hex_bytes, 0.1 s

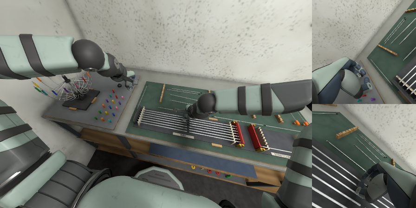R 159 512 306, -18 98 -9, 34 14 93, 3, tips 14 28 91, 15 50 92, 6 37 62, -9 34 55. L -117 353 380, 0 100 0, -21 0 -98, 2, tips 14 -29 91, 15 -51 92, 5 -37 62, -8 -34 55. Base. Head 12 52. Camera 557, 0 79 62, 100 0 0

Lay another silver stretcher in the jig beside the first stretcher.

823803784800800800F71800800800800800800800800800800800800800800800800800800F82800800800800800800800800800800800800800800800800800
